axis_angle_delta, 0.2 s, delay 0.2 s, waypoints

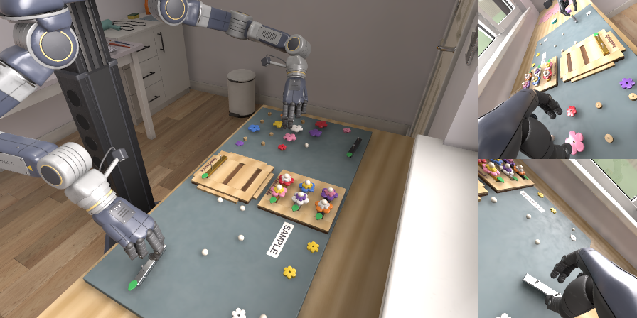R 409 -358 71, 0 0 -100, 99 10 0, 27, tips 15 26 125, 24 68 126, 6 68 125, -10 40 66, -21 39 60. L 495 244 98, 1 -1 -100, -33 94 -2, 48, tips 15 -15 124, 24 -78 125, 7 -78 125, -10 -40 66, -21 -39 59. Base. Camera 798 -617 614, -40 69 -60, 88 48 -3

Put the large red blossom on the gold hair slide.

right position: 0.0 0.0 0.0; rotation: -0.23 -0.85 0.47 0.5; gripper: 2.7; thumb: 0.0 0.0 0.0; index: 0.0 0.0 0.0; middle: 0.0 0.0 0.0; ring: 0.0 0.0 0.0; little: 0.0 0.0 0.0
left position: 5.0 9.6 0.0; rotation: 0.01 0.01 1.00 44.0; gripper: 4.7; thumb: 0.0 0.0 0.0; index: 0.0 0.0 0.0; middle: 0.0 0.0 0.0; ring: 0.0 0.0 0.0; little: 0.0 0.0 0.0
base: -0.1 0.0 0.0
